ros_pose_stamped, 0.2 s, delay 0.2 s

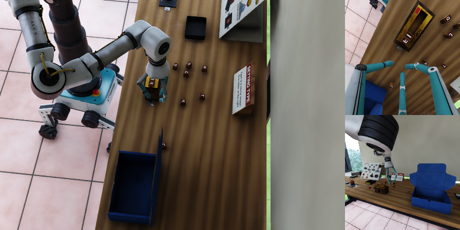R 501 -287 114, 4 -9 -100, 97 23 2, 33, tips 0 -38 200, 13 8 199, -13 8 200. Base. Camera 761 -1141 1568, -11 47 -87, 97 26 2
pose: {position: {x: 0.5007, y: -0.2870, z: 0.1140}, orientation: {x: 0.622, y: 0.782, z: -0.023, w: 0.044}}
gripper: {position: 0.0330}
thumb: {thumb_x: 0.0000, thumb_y: -0.0379, thumb_z: 0.1995}
index: {index_x: 0.0135, index_y: 0.0079, index_z: 0.1991}
middle: {middle_x: -0.0130, middle_y: 0.0077, middle_z: 0.1996}
base: {forward: 0.0000, left: 0.0000, turn_left: 0.000}

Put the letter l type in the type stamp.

pose: {position: {x: 0.5456, y: -0.3801, z: 0.0876}, orientation: {x: 0.579, y: 0.809, z: -0.054, w: 0.085}}
gripper: {position: 0.0327}
thumb: {thumb_x: 0.0000, thumb_y: -0.0377, thumb_z: 0.1995}
index: {index_x: 0.0133, index_y: 0.0079, index_z: 0.1991}
middle: {middle_x: -0.0130, middle_y: 0.0075, middle_z: 0.1996}
base: {forward: -0.0001, left: 0.0001, turn_left: 0.000}
